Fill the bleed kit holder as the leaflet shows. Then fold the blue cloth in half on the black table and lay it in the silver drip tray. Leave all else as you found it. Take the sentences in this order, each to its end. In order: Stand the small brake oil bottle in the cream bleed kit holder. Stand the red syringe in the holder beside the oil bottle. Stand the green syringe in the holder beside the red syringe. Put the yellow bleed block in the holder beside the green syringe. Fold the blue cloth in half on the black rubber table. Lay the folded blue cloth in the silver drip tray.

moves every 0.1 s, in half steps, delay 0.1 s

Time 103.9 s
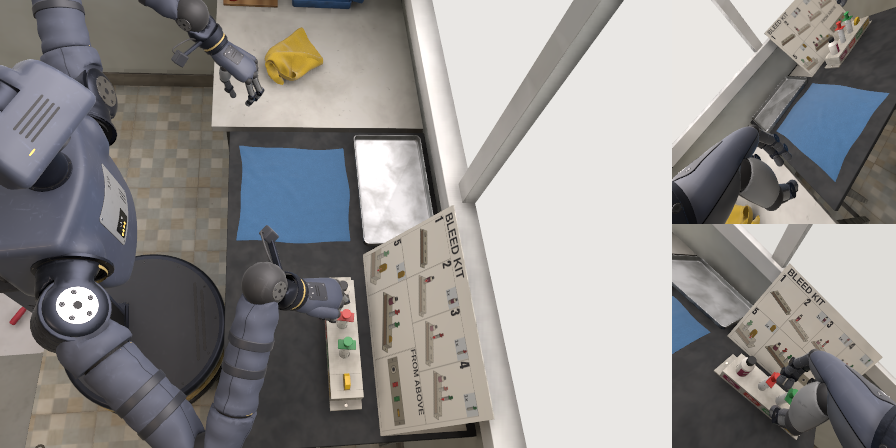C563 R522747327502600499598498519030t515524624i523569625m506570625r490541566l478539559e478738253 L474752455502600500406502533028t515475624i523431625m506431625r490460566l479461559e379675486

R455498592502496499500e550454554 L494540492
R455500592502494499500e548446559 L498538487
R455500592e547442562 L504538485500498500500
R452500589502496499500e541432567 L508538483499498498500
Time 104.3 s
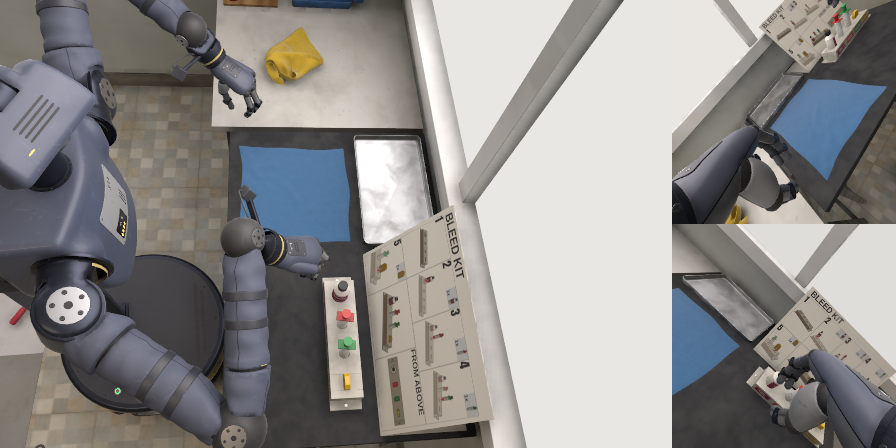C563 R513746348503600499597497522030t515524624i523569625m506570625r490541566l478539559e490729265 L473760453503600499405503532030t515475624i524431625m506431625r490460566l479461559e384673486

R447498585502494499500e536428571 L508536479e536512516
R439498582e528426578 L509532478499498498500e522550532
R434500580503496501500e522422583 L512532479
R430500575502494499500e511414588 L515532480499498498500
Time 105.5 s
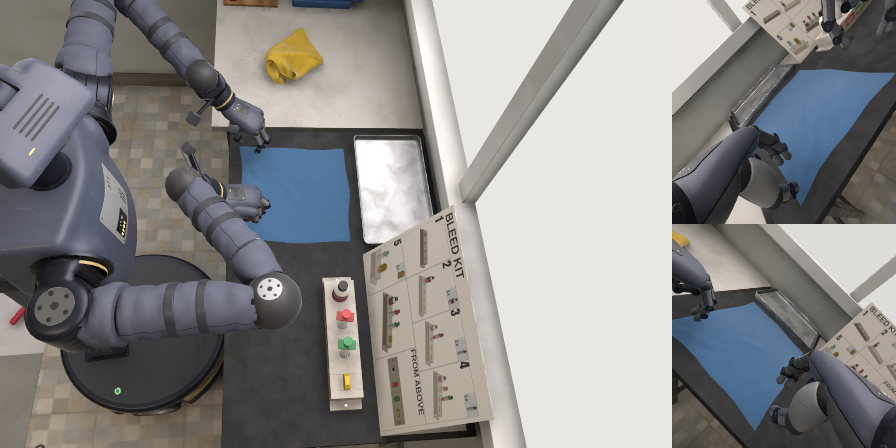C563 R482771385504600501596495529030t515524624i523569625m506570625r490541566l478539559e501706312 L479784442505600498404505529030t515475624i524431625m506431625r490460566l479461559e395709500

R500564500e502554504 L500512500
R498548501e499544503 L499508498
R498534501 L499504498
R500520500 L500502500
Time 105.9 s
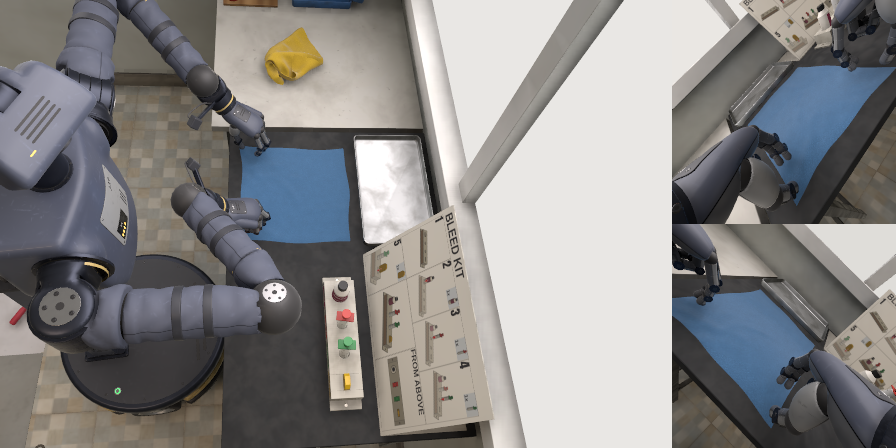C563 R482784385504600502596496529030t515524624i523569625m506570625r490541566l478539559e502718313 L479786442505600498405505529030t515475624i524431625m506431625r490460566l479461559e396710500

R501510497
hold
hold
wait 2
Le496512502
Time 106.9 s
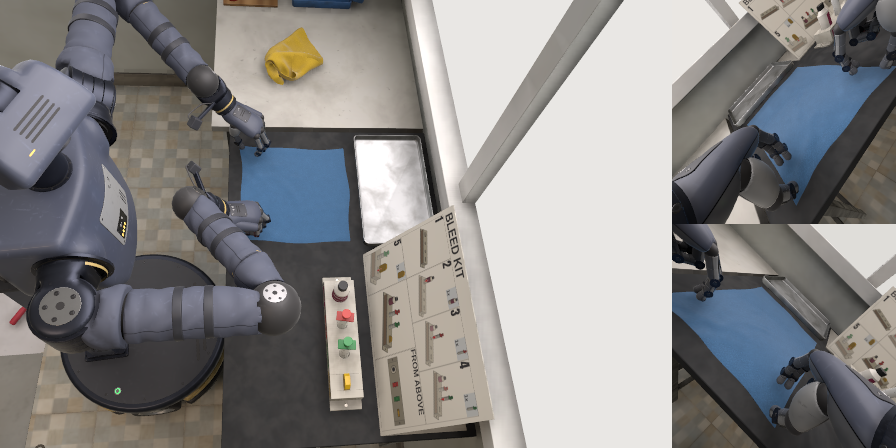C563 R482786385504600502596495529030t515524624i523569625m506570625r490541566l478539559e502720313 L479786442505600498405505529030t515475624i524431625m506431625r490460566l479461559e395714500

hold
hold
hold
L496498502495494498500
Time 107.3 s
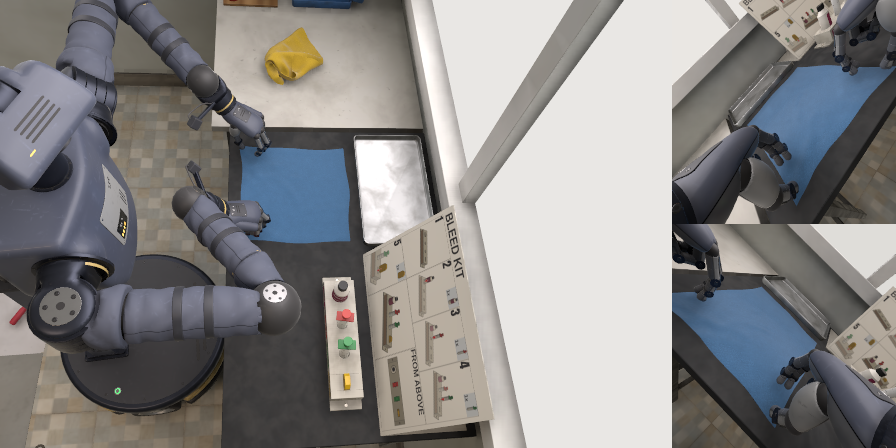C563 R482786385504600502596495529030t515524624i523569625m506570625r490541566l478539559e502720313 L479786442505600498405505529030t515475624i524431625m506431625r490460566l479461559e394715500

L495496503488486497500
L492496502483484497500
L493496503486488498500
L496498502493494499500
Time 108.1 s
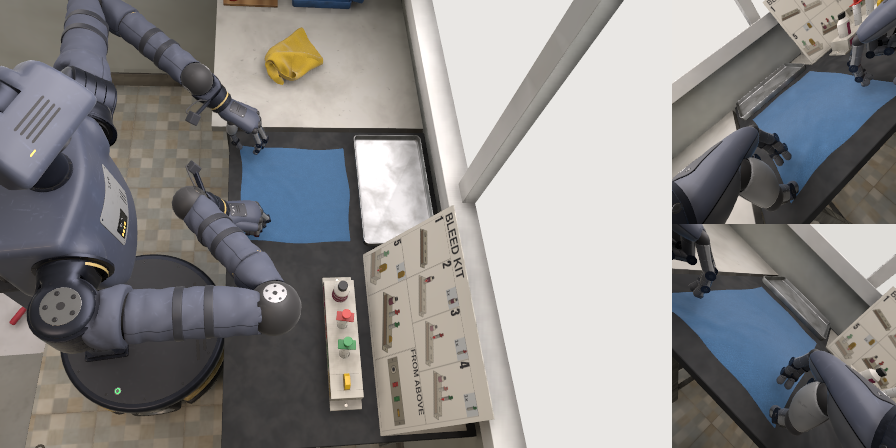C563 R482786385504600502596495529030t515524624i523569625m506570625r490541566l478539559e502720313 L478786442508599488402510518030t515475624i524431625m506431625r490460566l479461559e385726498

Le496512497
Le490530494
Le489536492
Le488544488
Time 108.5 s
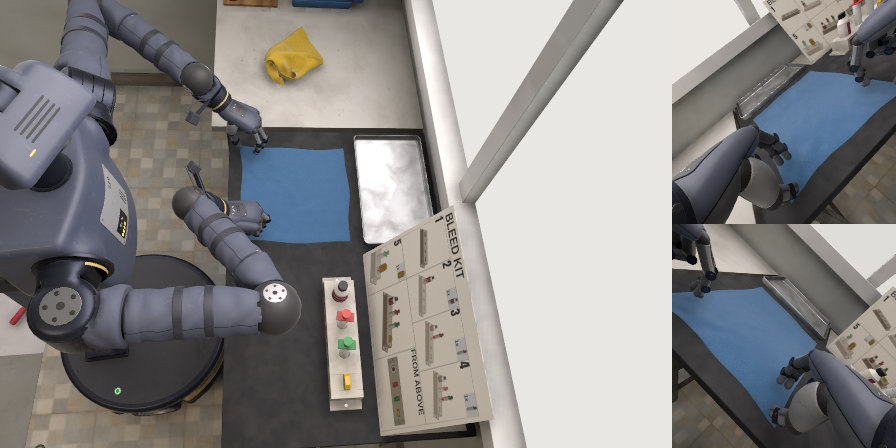C563 R482786385504600502596495529030t515524624i523569625m506570625r490541566l478539559e502719313 L478786442508599488402510518030t515475624i524431625m506431625r490460566l479461559e384729497

Le490542487
hold
hold
hold
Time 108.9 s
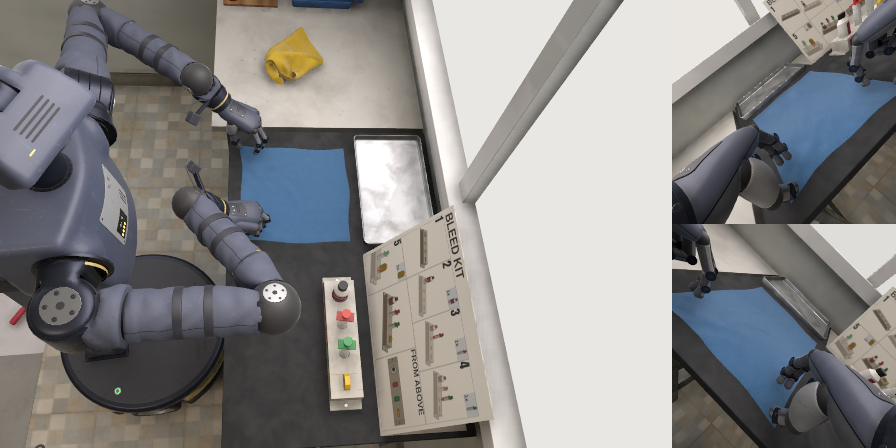C563 R482786385504600502596495529030t515524624i523569625m506570625r490541566l478539559e502719313 L478786442508599488402510518030t515475624i524431625m506431625r490460566l479461559e382737495

L504502498507506501500
L507502497514514502500
L509502496517514503500e539464517
L505502497512512503500e528480509
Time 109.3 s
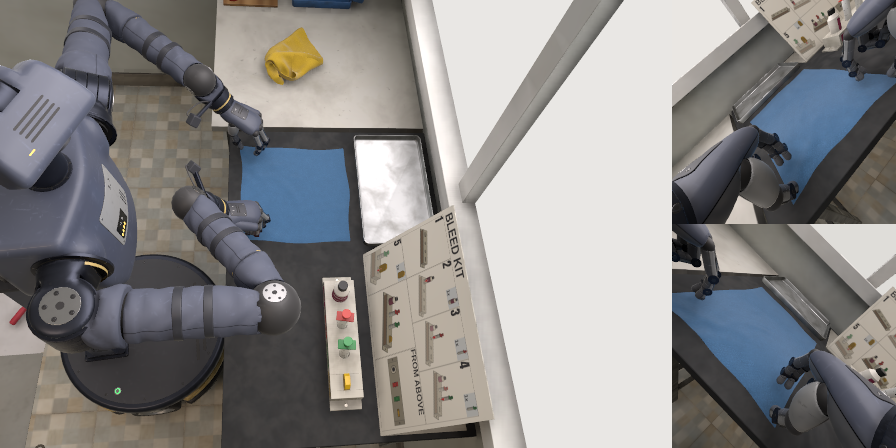C563 R482786385504600502596495529030t515524624i523569625m506570625r490541566l478539559e502719314 L478786442506600494403507525030t515475624i524431625m506431625r490460566l479461559e386732497

L502500499507506501500e513488505
hold
hold
hold
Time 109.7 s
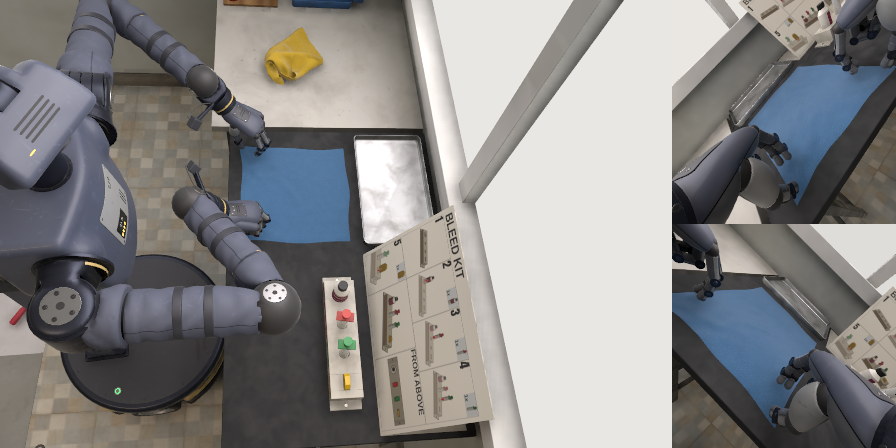C563 R482786385504600502596495529030t515524624i523569625m506570625r490541566l478539559e502719313 L479786442505600499404505529030t515475624i524431625m506431625r490460566l479461559e390729498

R500502500 L502502499
R500510504499498498500 L501510497
R502518508 L500516496
R501518506 L501518497
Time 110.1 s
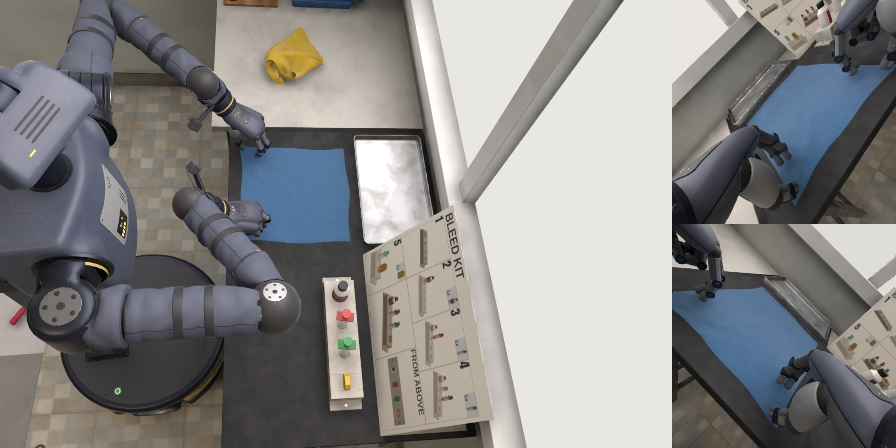C563 R482788386505600501595495529030t515524624i523569625m506570625r490541566l478539559e502720314 L479788442505600499404505529030t515475624i524431625m506431625r490460566l479461559e390731498

R501510502 L500516500
R500504500 L499510498
R499504498 L497506499498500501500
hold
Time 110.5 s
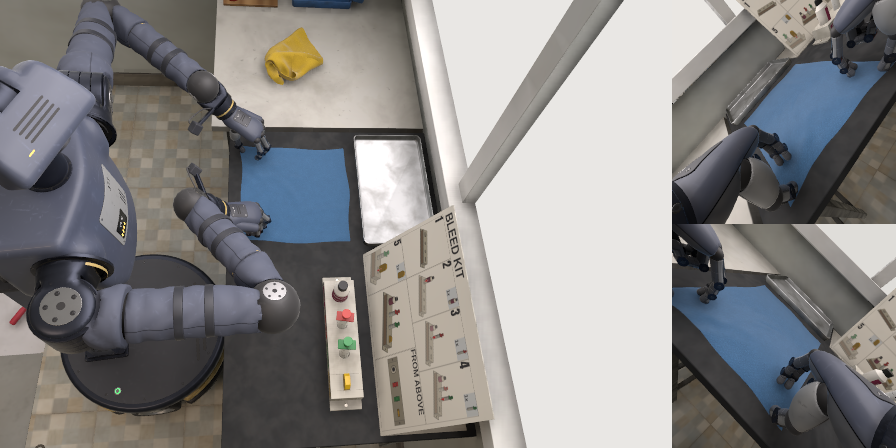C563 R482790386505600502595495530030t515525624i523569625m506570625r490541566l478539559e502722315 L479790441505600499404505529029t514475624i524431625m506431625r490460566l479461559e389735497

L501506502
R505504502 L506506499500500500500
R510502502 L510506498
R512502503 L512506497t502500500
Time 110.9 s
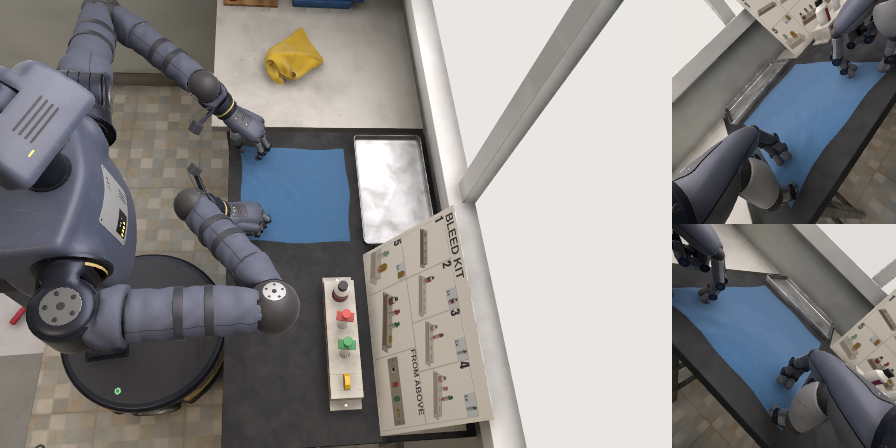C563 R482790386505600502595495530031t515524624i523569625m506570625r490541566l478539559e502722315 L480790441505600499404505529031t514477624i524431625m506431625r490460566l479461559e389735497

R515504504 L514506498
R518504505 L516506497t502496500
R518502505t501505499 L515506495t502493499
R514502502t501507499 Lt502490499
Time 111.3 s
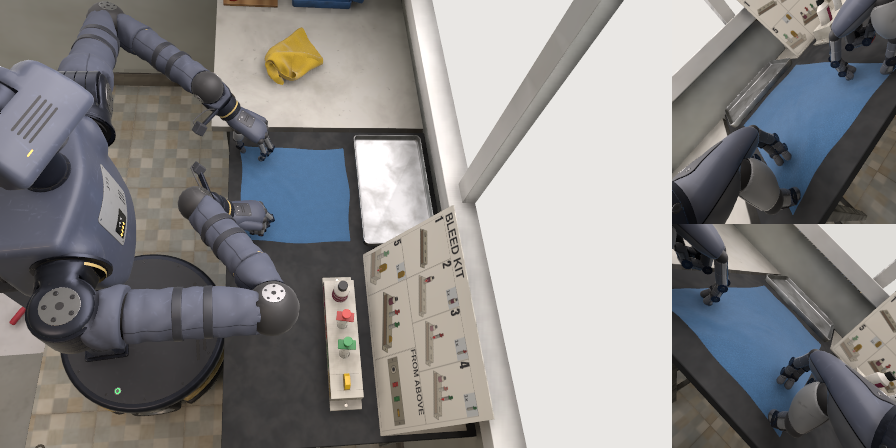C563 R484790387505600501595495530035t514519625i523569625m506570625r490541566l478539559e502722314 L482790441504600499404505529038t514484625i524431625m506431625r490460566l479461559e391740496

Rt501507499 Lt503488499
L504506500t502487498
Rt501509498i500497499m500496499r500500499l501500499 Lt502486498
Rt501513497i500494499m500493498r500500497l501500497 Lt502487498
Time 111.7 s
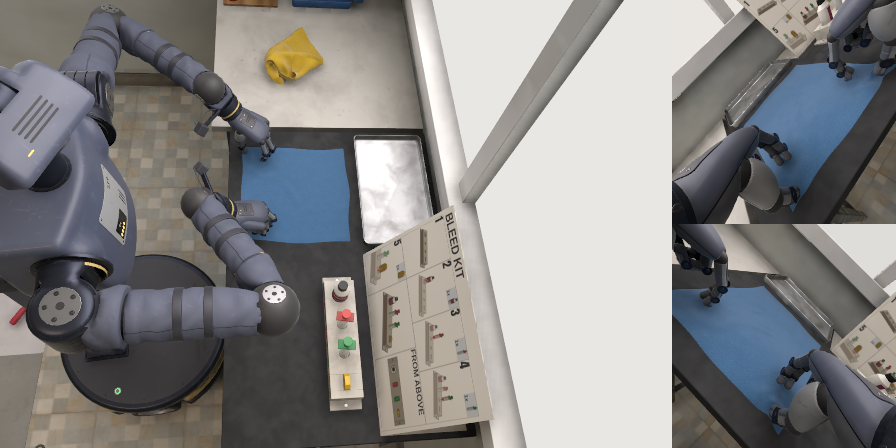C563 R486790387505600501595495530029t515525624i523569625m506570625r490541566l478539559e502721313 L482790441504600499404505529033t515479625i524431625m506431625r490460566l479461559e392742495

Rt499502501i500498501m500497501r500500501l500500501 Lt501496499i500503500m500504500
Rt499499501i500499501m500497501 Lt500501500i500504500m500505500
Rt499498502i500498501m500498502l500500502
Rt500502501i500495500m500495500 Lt499503501i500504500m500505500
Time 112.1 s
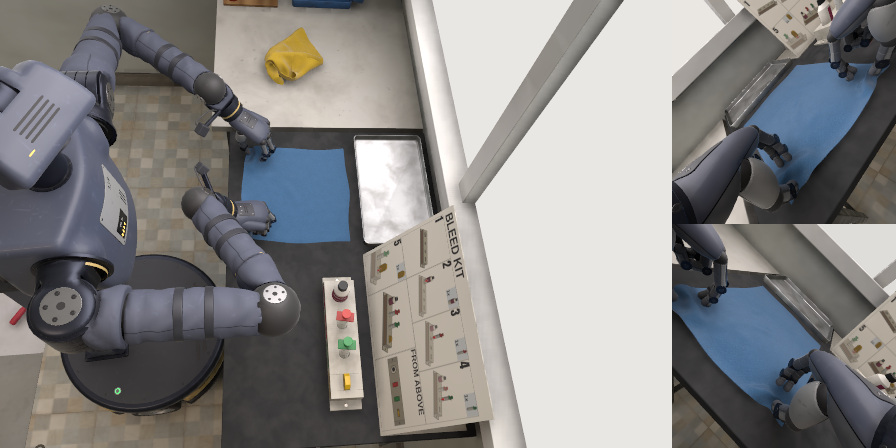C563 R486790387505600501595495529019t515531624i523566625m506565625r490540566l478539560e502722313 L483790440505600498404505529026t516475624i524434625m506435625r490460566l479461559e392742495

Ri500495500m500495500 L500506500i500504500m500505500
Rt500504500i500495500m500494500 Li500504500m500505500
Rt500505500i500495500m500495500 Li500504500m501505500
Rt499506500i500495500m500495500 Li500504500m501505500
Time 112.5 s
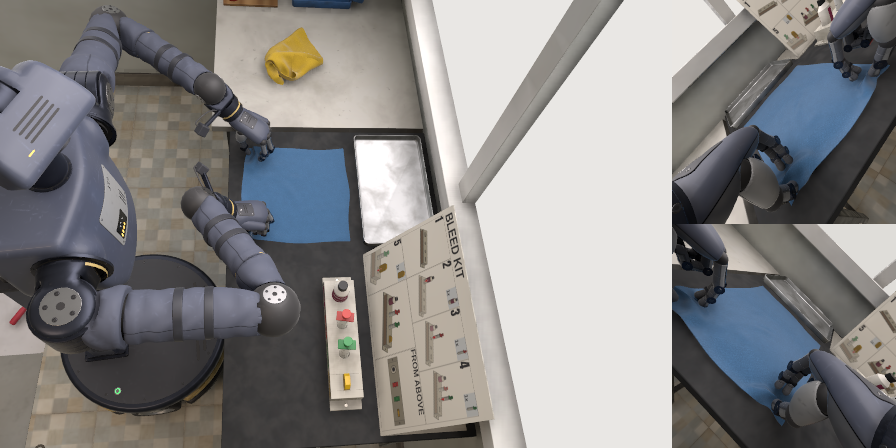C563 R486790387505600501595495530011t516533625i523560626m506558626r490541566l479539560e502721313 L483790440505600498404505529021t515475624i524438625m506440625r490460566l479461559e392743495

Rt500506500i500494500m500494500 Li500504500m500505500
Rt500507499i500494500m500495500 Li500504500m500506500
R503504501t500507500i500494500m500494500 Li500504500m500506500
Rt500508499i500493499m500494499 Li500505500m500506500
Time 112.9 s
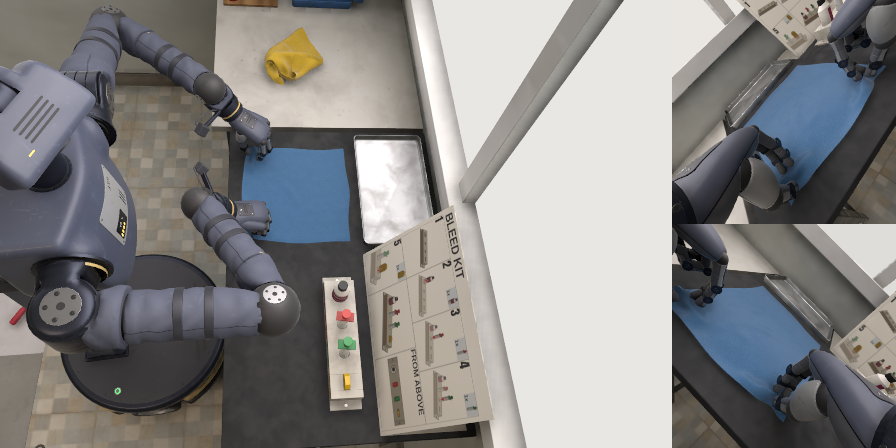C563 R486790387505600501595495530000t515538625i524554626m506552626r490541566l479539560e502721313 L483790440505600498404505529015t515475624i524443625m506447626r490460566l479461559e392743495

Rt500505499i500495499m500498499 Li500505500m500506499
Rt501512496i498493498m499494497r500500499l500500499 Li500505500
Rt501519493i497490496m499491495r500500497l500500497 Li500505499
R500504500t502523491i496489495m499489494l501500497 L498508501i500506499
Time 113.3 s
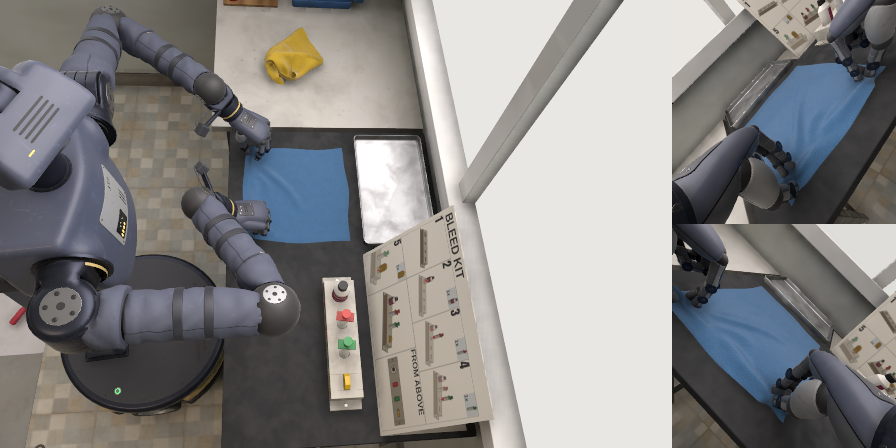C563 R486789387505600502595495530000t515538626i524551626m506551626r490541565l479539559e502721313 L483790440505600498404505529010t515475624i524449626m507452626r490460566l479461559e392743495

Ri497489496m499490495r500500497 Lt500494500i499502500m499503499
Rr500500497l501501498 Lt500488498i498504498m499506497r500500498l500500499
R502502499l500500498 Lt501481495i497507497m498509495r500500497l500500497
Rr500500497l500500498 Lt501480494i498507497m499509495
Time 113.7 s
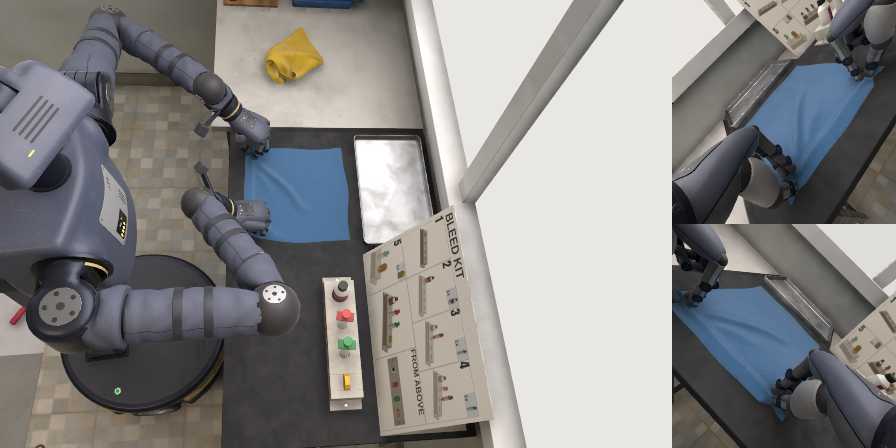C563 R486789387505600502595494529000t516539625i525550626m506549625r491541562l479540556e502721314 L483790440505600499404505529004t515473624i523453624m506454625r490460565l479461559e392742495

R500504500r500500497l500500498 L503506501r500500497
Rl500501498 Lt501486496r500500497l501499498
Rr499501497l500501498 Lt501485496i499505498l501499498
Rl500501498 Lr500500497l501499498
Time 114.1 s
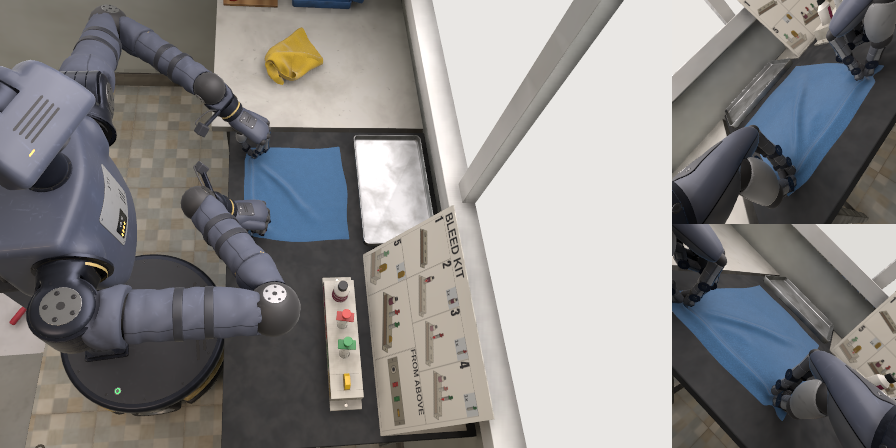C563 R486789387505600502595494529000t516539626i525550626m506549625r491540559l479540553e502721314 L483790441505600498404505529000t516467623i522455624m507456624r491460562l479460556e392742495

Ll500500498
Rr500501498l500501499 Lt500484495r499500497l500500498
Rl500501499 Ll500500498
R500502500r500501499 L502502499i498505498r500499498l500499498
R502496499r500501499 L502496499
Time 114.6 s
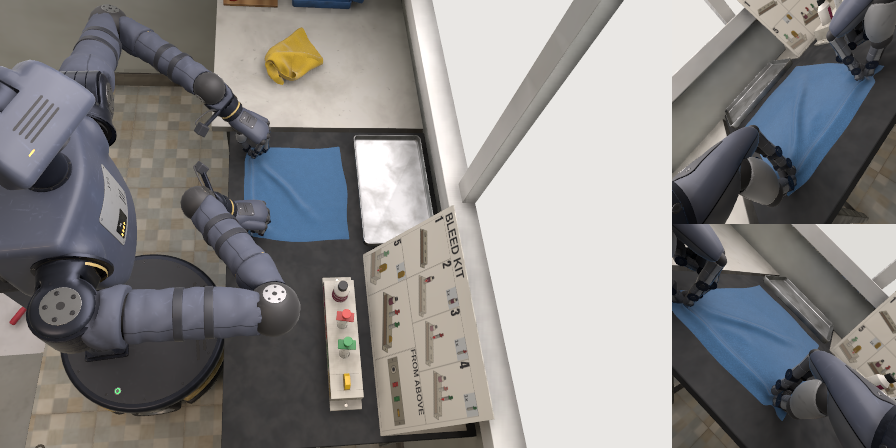C563 R486789387505600501595495529000t516539626i525550626m506549625r490542556l478542551e502721314 L483790441505600498404505529000t517466623i522457623m507455624r490460558l479460552e392742495

R509482500 L508482498r500499499l500499499
R515466499 L515464499r499499499
R518454500 L521452501
R521450501 L521448501r500499499
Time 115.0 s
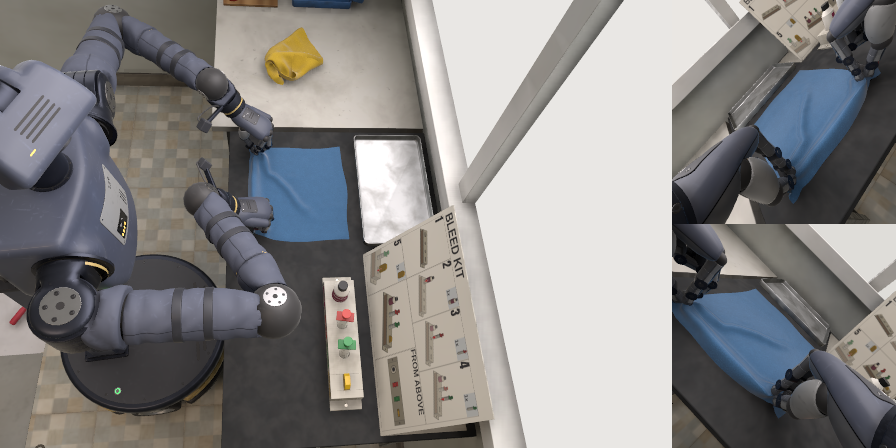C563 R488784387505600501595495529000t516539626i525550626m506549625r490543556l478542551e502719312 L485784441505600498404505529000t517466623i522457623m507455624r490459557l478459551e394742495

R518458500e499466489 L518456500r500498499
R512470501 L513468500
R507482501 L507480501
R504492500 L503490501
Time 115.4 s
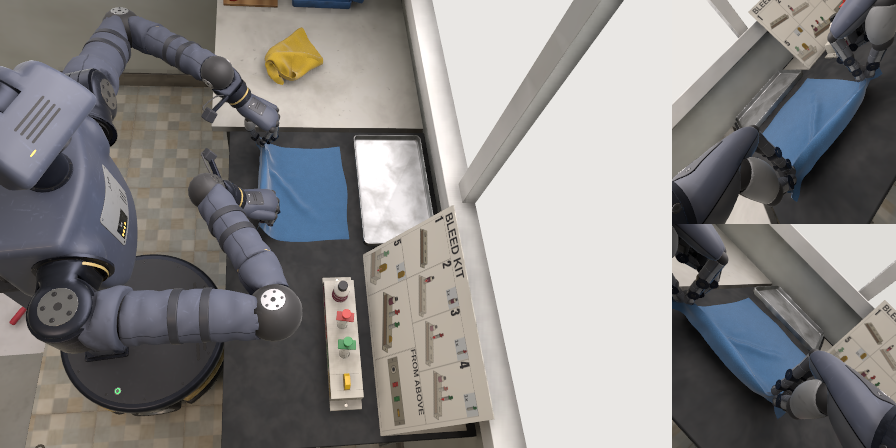C563 R492776388505600501595495530000t516539626i525550625m506549625r490543556l478542551e502712309 L489776441505600498404505529000t517466623i522457623m507455624r490457556l478459551e399744495

hold
hold
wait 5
R516486501 L518488500
R536472501 L538474502
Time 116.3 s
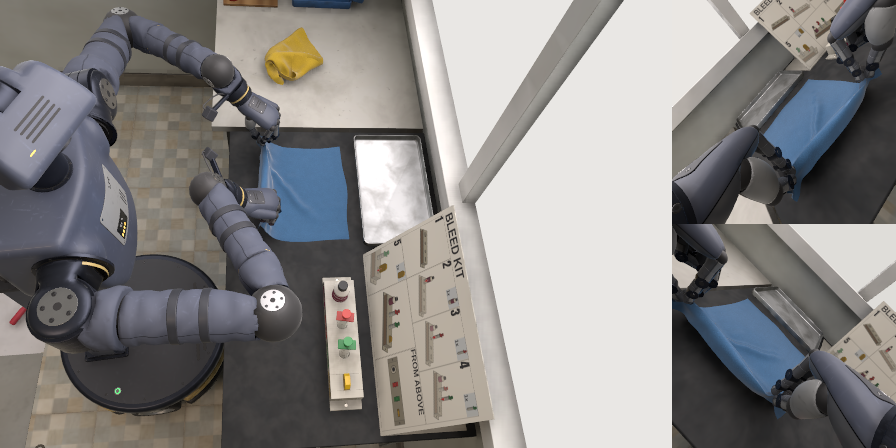C563 R492775388505600501595495530000t516539626i525550625m506549625r490543556l478542551e502712309 L489775441505600498404505529000t517466623i522457623m507455624r490457556l478459551e400744495

R554462501 L552462502
R563458501 L561458502
R568466503 L570466502
R572480503e498486481 L574478502500502500500
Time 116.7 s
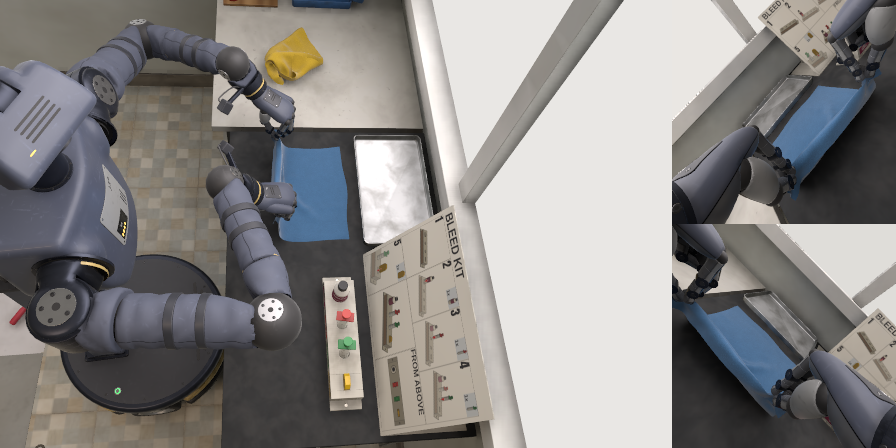C563 R504767388505600501595495530000t516539626i525549625m506549625r490543556l478542551e502707302 L501767441505600498404505529000t517466623i522457623m507455624r490457556l478459551e417751491

R577498503 L576498502
R577518503 L576518502
R572534502500502500500 L572534503
R567542501 L568542503
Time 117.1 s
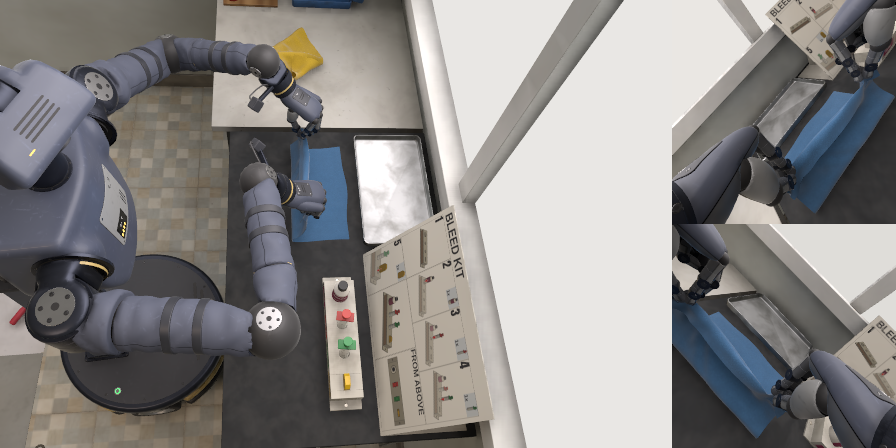C563 R519767389505600501595495530000t516539626i525549625m506549625r490543556l478542551e502708300 L516767441504600498405505530000t517466623i522456623m507455624r490457556l478459551e428754486

R559550503e502524504 L561550502
R555554503 L555554503501500497500
R547552502 L548554504
R537548503 L539550504
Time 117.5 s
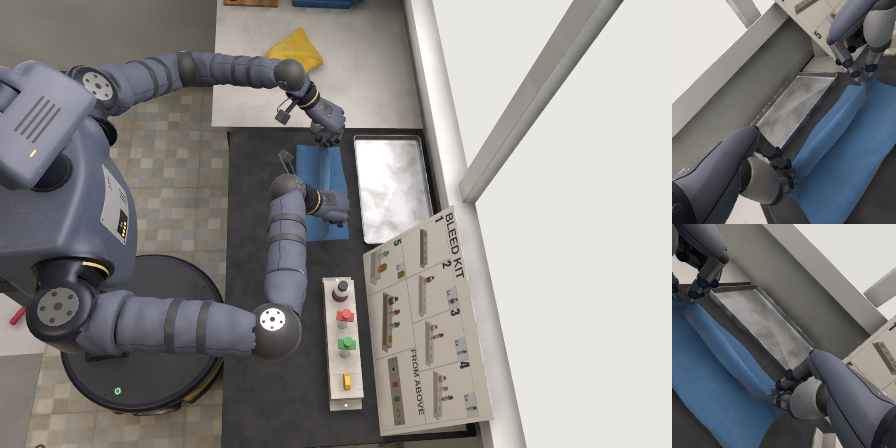C563 R534779389504600501596496529000t516539625i525549625m506549625r490543556l478542551e502716302 L532779442504600498405505530000t517466623i522456623m507455624r490457556l478459551e438759478

R525538501 L525540501
R515528499 L513530500
R506516499 L507518501
R502508499 L504508500
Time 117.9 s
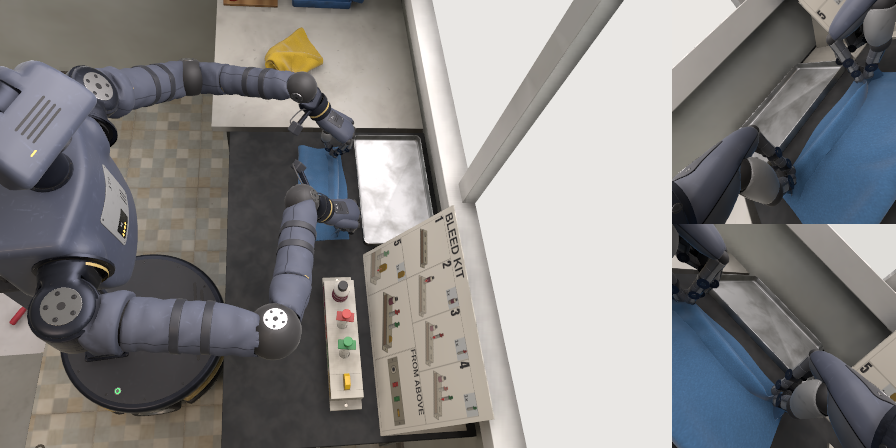C563 R539786389505600501596495529000t516539625i525549625m506549625r490543556l478542551e502720303 L537786442505600498405505530000t517466623i522456623m507455624r490457556l478459551e439761476

L502502499
hold
R500500500
hold
hold
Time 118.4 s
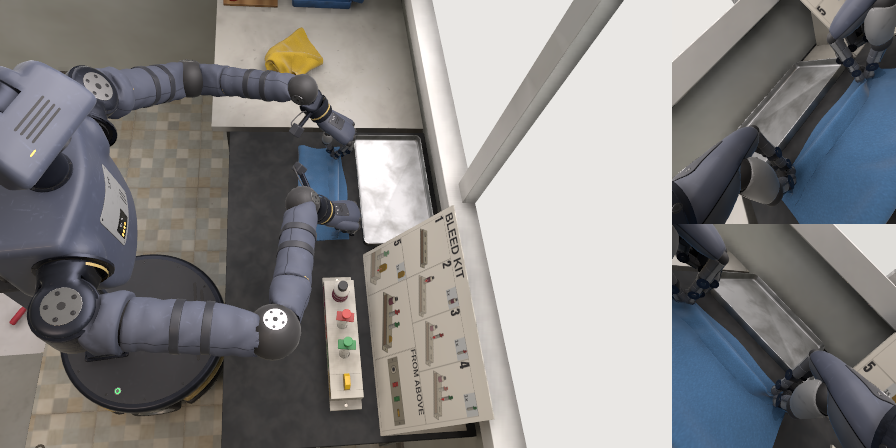C563 R540787389505600501596495529000t516539625i525549625m506549625r490543556l478542551e502721303 L537787442505600498405505530000t517466623i522457623m507455624r490457556l478459551e439761475

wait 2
Rt501516494i497496498m500497497r500500501l500499501 Lt499490497i501499500m499501498r500501501l500500501
Rt500500498i499509501m501510500r500499504l501499504 Lt499501500i503486503m500488501r500502504l501501503
Rt499486499i500519500m500518500r500498508l501498507 Lt498510501i503476503m500477502r500501506l501502507
Rt500482499i500517499m500520500r500498506l500498504 Lt498514501i502475502m500477501r500502508l500501504
Rt499483500i500517498m500515500l500499502 Lt499511501i500483500m499483500
Rt500492500i500509499m500507500r500500502l500500502 Li499491499m499493500l500500502
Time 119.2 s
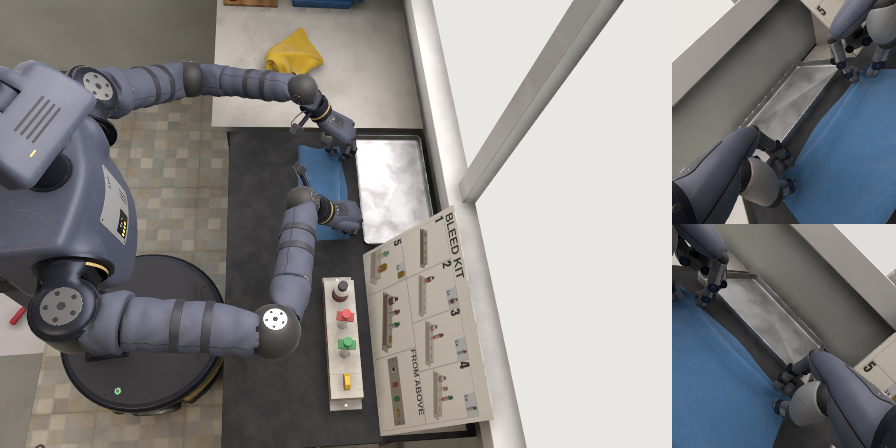C563 R540787389505600501596495529018t515530624i524562626m506565625r490541562l479540556e502721303 L537787442505600498405505530021t515472624i524437627m507436625r490459562l479460556e439761475

Rr500500502 Li499497499r500500502
Rr500500502
Rr500500502l500500501 Ll500500501
Ll500500501
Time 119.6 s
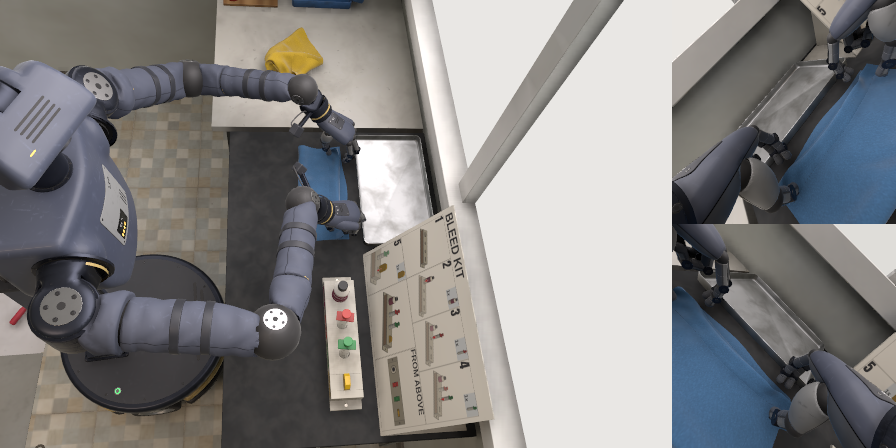C563 R540787389505600501596495529034t515522624i524571625m506571625r490540565l478540559e502721303 L537787442505600498405505530034t515478624i523429625m506429625r490460566l478460559e439761475

hold
R500498500l501499501
L500498500
R500498500
R498484501 L500484500
R497466499 L497466499
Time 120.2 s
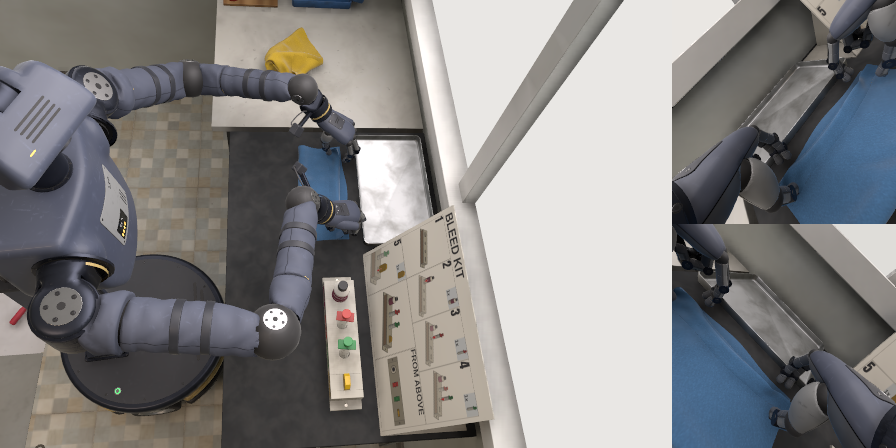C563 R540787389505600501596495529034t515522624i524571625m506571625r490540566l479539560e502720303 L537787442505600498405505530034t515478624i523429625m506429625r490460566l478460559e439761475

R483456497e501470493 L482454500
R463456497e500468491 L462454498e494492510
R444468498e500478491 L443468501e465492528
R432484497e499490494 L431488499
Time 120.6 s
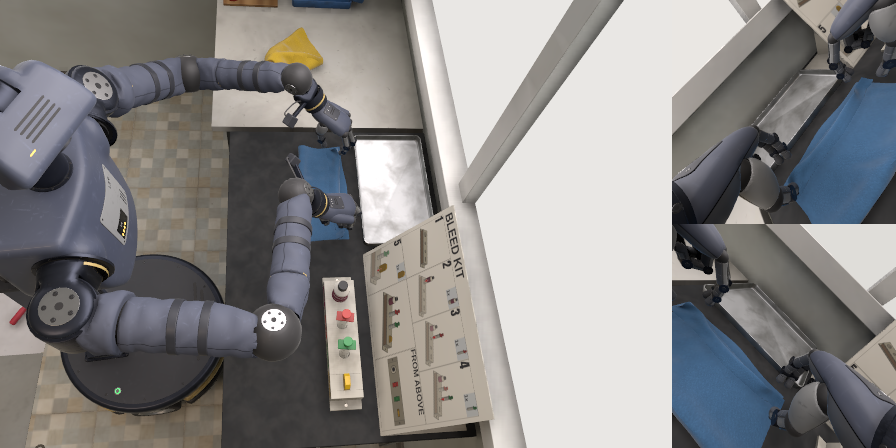C563 R534778389505600501596495529034t515522624i524571625m506571625r490540566l479539560e502715302 L532778442505600498405505530034t515478624i523429625m506429625r490460566l478460559e438759477

R429496496e500496496 L428496501
R431502495e500498500 L428502498
R446518494e501508502 L444518498
R465536497500498500500e501520506 L464536499
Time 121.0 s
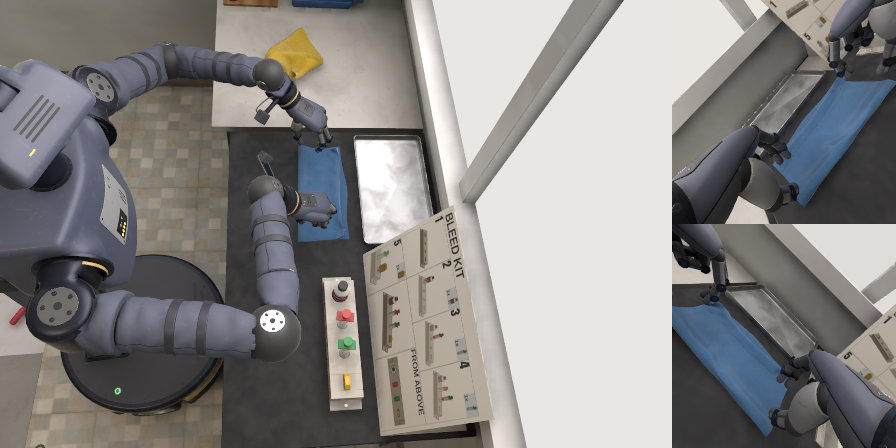C563 R518778388505600501596494529034t515522624i524571625m506571625r490540566l479539560e502715301 L515778442505600498405506530034t515478624i523429625m506429625r490460566l478460559e423757486

R484538499 L485536501
R496532500 L496532500
R500520500 L500520500
R500510500 L500510500500498500500
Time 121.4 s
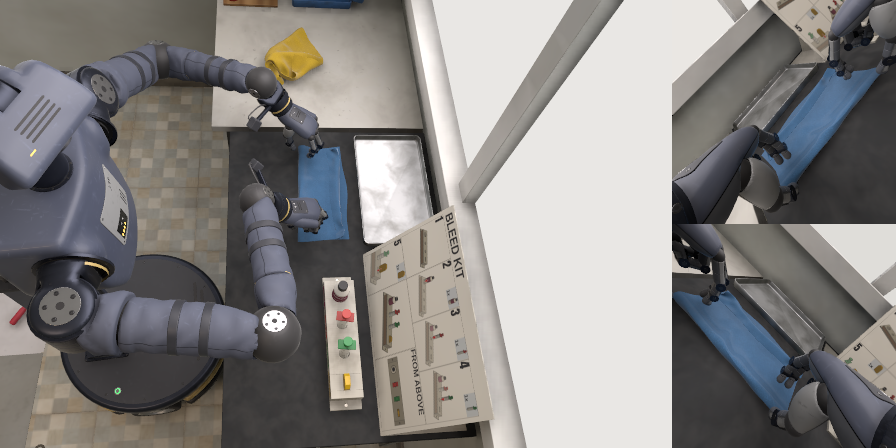C563 R516785388505600502595494529034t515522624i524571625m506571625r490540566l479539560e502718301 L513785442505600498405505530034t515478624i523429625m506429625r490460566l478460559e419759486

R500502500 L500504500
hold
hold
R500500500
R501510497500502500500 L504510503500502500500
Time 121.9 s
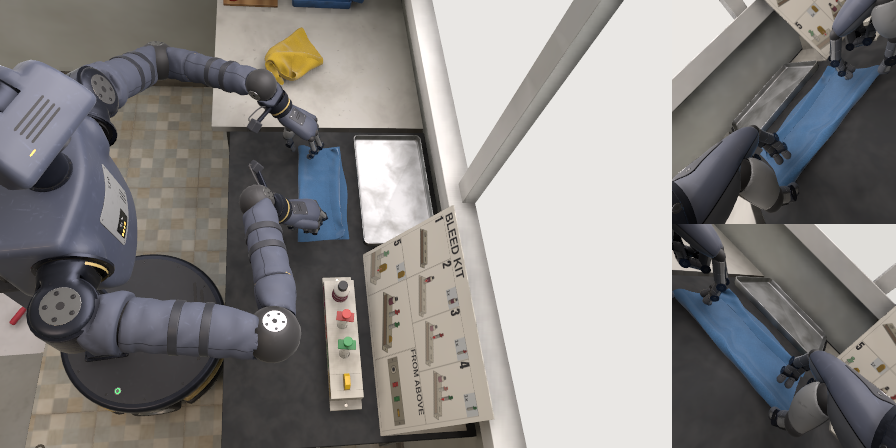C563 R516785388505600501595495529034t515522624i524571625m506571625r490540566l479539560e502719302 L513786442505600498405505529034t515478624i523429625m506429625r490460566l478460559e419759486

R502518495500504500500 L508520507500504500500
R503514496 L508524507
R502506499 L504520503
R500504500 L500516500
